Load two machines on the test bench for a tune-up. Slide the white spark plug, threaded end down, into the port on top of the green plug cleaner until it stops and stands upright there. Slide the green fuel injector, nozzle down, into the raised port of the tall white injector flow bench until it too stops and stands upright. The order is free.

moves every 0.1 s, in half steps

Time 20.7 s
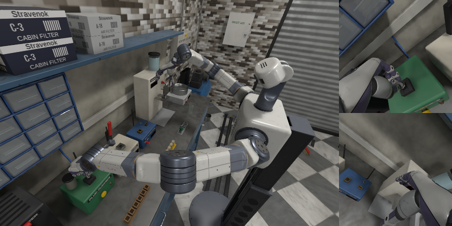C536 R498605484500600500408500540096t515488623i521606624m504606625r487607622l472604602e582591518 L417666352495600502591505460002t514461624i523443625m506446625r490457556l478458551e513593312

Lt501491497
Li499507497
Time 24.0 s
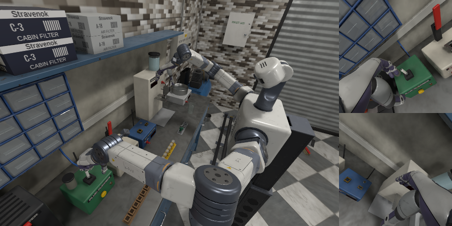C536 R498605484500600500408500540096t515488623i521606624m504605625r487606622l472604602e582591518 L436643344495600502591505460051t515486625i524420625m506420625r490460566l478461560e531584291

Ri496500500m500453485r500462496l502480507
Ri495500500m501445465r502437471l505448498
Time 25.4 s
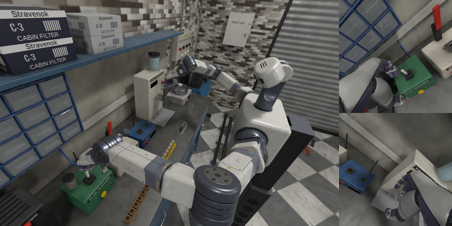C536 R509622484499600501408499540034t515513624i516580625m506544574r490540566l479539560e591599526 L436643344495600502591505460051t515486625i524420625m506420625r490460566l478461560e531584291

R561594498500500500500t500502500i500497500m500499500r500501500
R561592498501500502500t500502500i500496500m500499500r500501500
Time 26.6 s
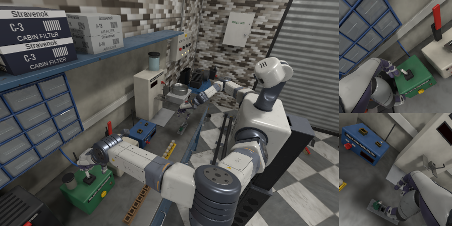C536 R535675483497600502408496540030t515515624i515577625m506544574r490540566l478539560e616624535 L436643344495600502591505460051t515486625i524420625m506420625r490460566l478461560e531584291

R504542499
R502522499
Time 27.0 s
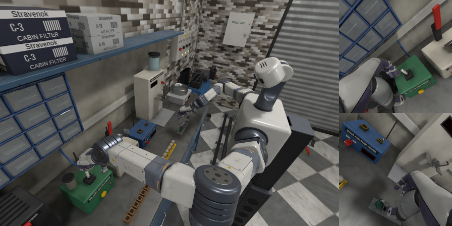C536 R536679483496600502408495540030t515515624i515577625m506544574r490540566l478539560e616627535 L436643344495600502591505460051t515486625i524420625m506420625r490460566l478461560e531584291

hold
hold
R501520502
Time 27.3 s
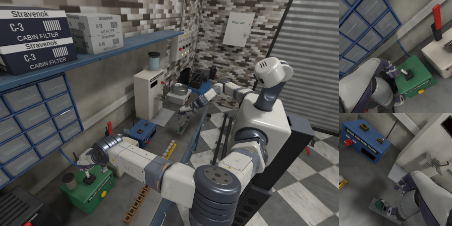C536 R536680483496600502408495540030t515515624i515577625m506544574r490540566l478539560e616627535 L436643344495600502591505460051t515486625i524420625m506420625r490460566l478461560e531584291

R501542502
R503568501e500524496
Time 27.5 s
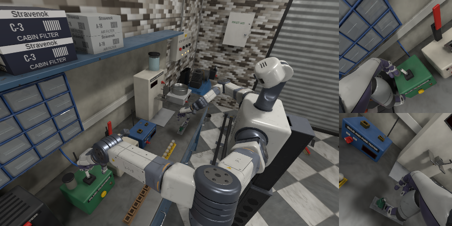C536 R536685483496600502408496540030t515515624i515577625m506544574r490540566l478539560e616628535 L436643344495600502591505460051t515486625i524420625m506420625r490460566l478461560e531584291

R501576502e498526494 L501500502
R503572501
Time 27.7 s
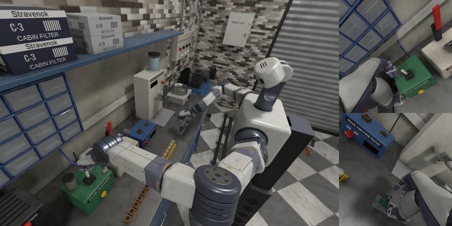C536 R536692484496600502408496540030t515515624i515577625m506544574r490540566l478539560e616631534 L436643344495600502591505460051t515486625i524420625m506420625r490460566l478461560e531584291

R502560499
R500540500
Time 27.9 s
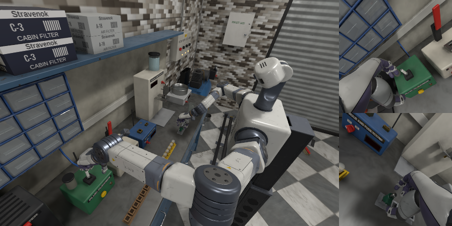C536 R536696484496600502408496540030t515515624i515577625m506544574r490540566l478539560e616633534 L436643344495600502591505460051t515486625i524420625m506420625r490460566l478461560e531584291

R500526500
R500512500
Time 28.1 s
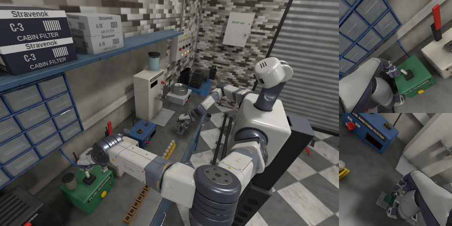C536 R536699484496600502408496540030t515515624i515577625m506544574r490540566l478539560e616634533 L436643344495600502591505460051t515486625i524420625m506420625r490460566l478461560e531584291

hold
hold
Rt500506500i500496500
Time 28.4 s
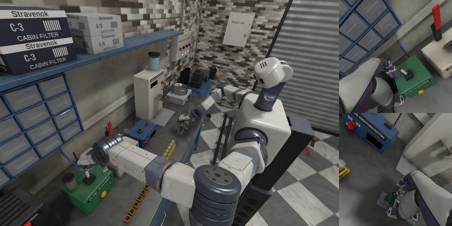C536 R536700483496600502408495540030t515515624i515577625m506544574r490540566l478539560e616635533 L436643344495600502591505460051t515486625i524420625m506420625r490460566l478461560e531584291

hold
Rt500506500i500495500
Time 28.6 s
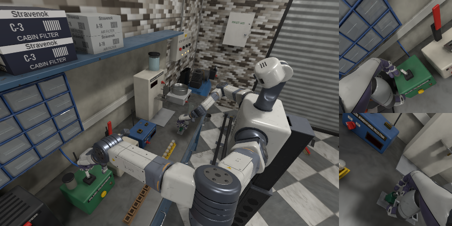C536 R536700483496600502408495540027t515518624i515576625m506544574r490540566l478539560e616635533 L436643344495600502591505460051t515486625i524420625m506420625r490460566l478461560e531584291

Rt500504500i500496500
Rt500504500i500496500
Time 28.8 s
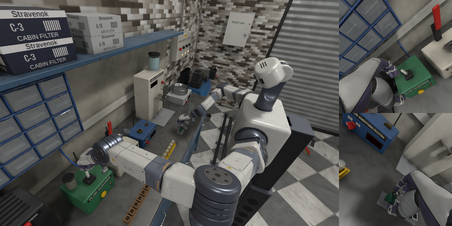C536 R536700483496600502408495540021t515522624i515573625m506544574r490540566l478539560e616635533 L436643344495600502591505460051t515486625i524420625m506420625r490460566l478461560e531584291

Rt500504500i500496500
Rt500504500i500496500
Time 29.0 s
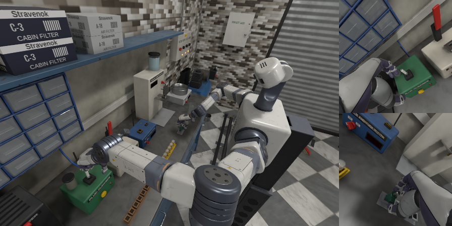C536 R536700483496600502408495540018t515524624i515570625m506544574r490540566l478539560e616635533 L436643344495600502591505460051t515486625i524420625m506420625r490460566l478461560e531584291

Rt500504500i500496500
Rt500501500i500499500
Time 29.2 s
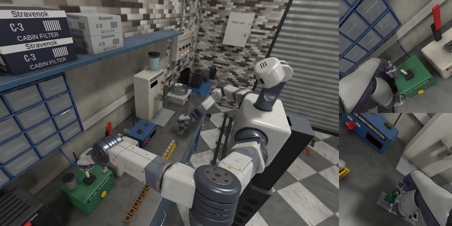C536 R536700483496600502408495540016t515525625i515569625m506544574r490540566l478539560e616635533 L436643344495600502591505460051t515486625i524420625m506420625r490460566l478461560e531584291

Rt501507498i501493498m500500499r500501499l501500499
Rt501513496i501487496m500500497r500500497l501500497
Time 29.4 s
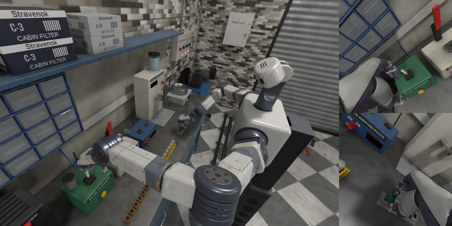C536 R536700483496600502408495540016t515526624i515569625m506544574r490540566l479539560e616635533 L436643344495600502591505460051t515486625i524420625m506420625r490460566l478461560e531584291

Rt502517495i502484495
Ri502485496m500500497r500500497l501500497
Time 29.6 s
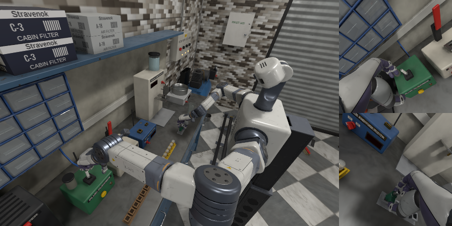C536 R536700483496600502408495540014t515527624i515568625m506544572r490540563l479539557e616635533 L436643344495600502591505460051t515486625i524420625m506420625r490460566l478461560e531584291

Rm500500497r500500497l501500497
Rt501516496i502485496m500500497r500500497
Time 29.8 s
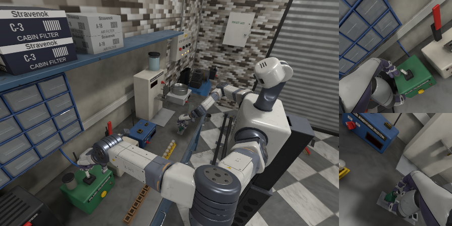C536 R536700483496600502408495540014t515527624i515568625m506544570r490540562l479539556e616635533 L436643344495600502591505460051t515486625i524420625m506420625r490460566l478461560e531584291

Rm500500497r500500497l500500498
Rm500500497r500500497l500500498
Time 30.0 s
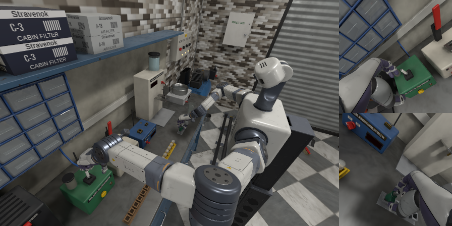C536 R536700483496600502408495540014t515527624i515568625m506544568r490540560l479539554e616635533 L436643344495600502591505460051t515486625i524420625m506420625r490460566l478461560e531584291

hold
R500490500m500500497r500501498l500501498
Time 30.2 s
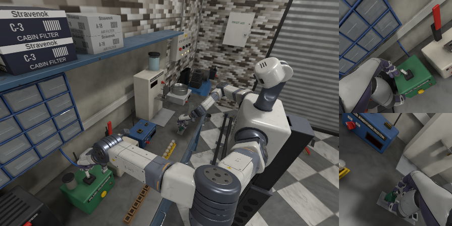C536 R536700483496600502408495540014t515527624i515568625m506544566r491540558l479539553e616635533 L436643344495600502591505460051t515486625i524420625m506420625r490460566l478461560e531584291

R500472500
R499448503
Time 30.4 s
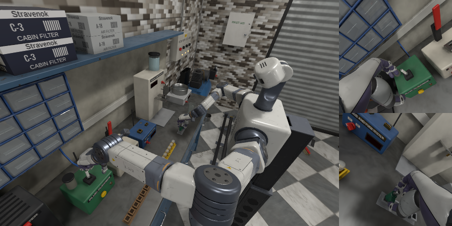C536 R536699483496600502408495540014t515527624i515568625m506544565r491540558l479540552e616634534 L436643344495600502591505460051t515486625i524420625m506420625r490460566l478461560e531584291

R495428504m500501498r499501499l500501499
R493410509
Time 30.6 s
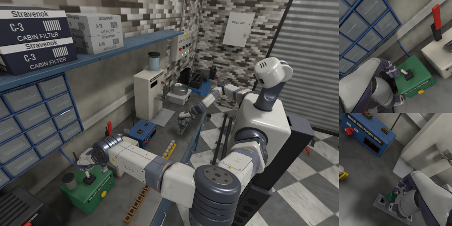C536 R536692484496600502408495540014t515527624i515568625m506544564r490541557l479540552e617631534 L436643344495600502591505460051t515486625i524420625m506420625r490460566l478461560e531584291

R487394516
R483386524r500502499l500501499
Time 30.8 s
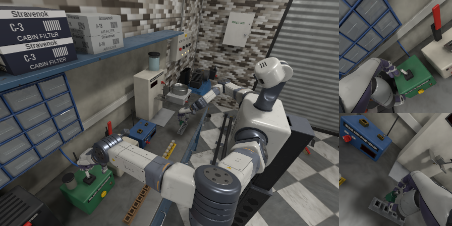C536 R535682485496600502408495540014t515527624i515568625m506545563r490541557l478541551e617627535 L436643344495600502591505460051t515486625i524420625m506420625r490460566l478461560e531584291

R480382525
R479384528
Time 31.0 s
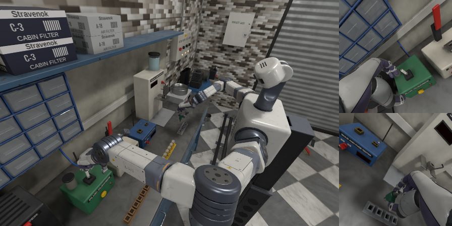C536 R533674487496600502408495540014t515527624i515568625m506545563r490542556l478542551e617622536 L436643344495600502591505460051t515486625i524420625m506420625r490460566l478461560e531584291

R479384528e500446504
R476386533
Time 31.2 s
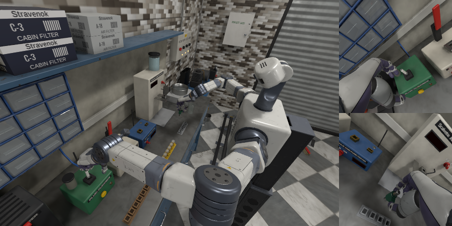C536 R531660490496600502408495540014t515527624i515568625m506545563r490543556l478542551e617618536 L436643344495600502591505460051t515486625i524420625m506420625r490460566l478461560e531584291

R470390539
R461402549
